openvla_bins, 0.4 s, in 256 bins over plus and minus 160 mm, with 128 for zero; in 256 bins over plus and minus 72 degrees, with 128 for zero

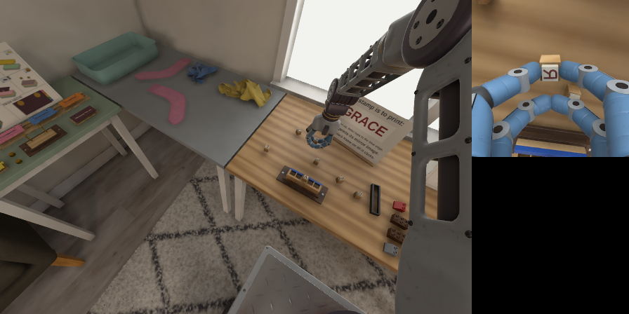R 333 -60 794, -1 57 82, 93 31 -21, 14, tips 18 -15 146, 18 15 146, -18 6 142, -18 -5 142. Base. Camera 691, 0 -57 -82

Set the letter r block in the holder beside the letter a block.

115 173 76 128 92 76 0 128 128 128 128 128 128 128 128 128 128 128 128 128 128 128
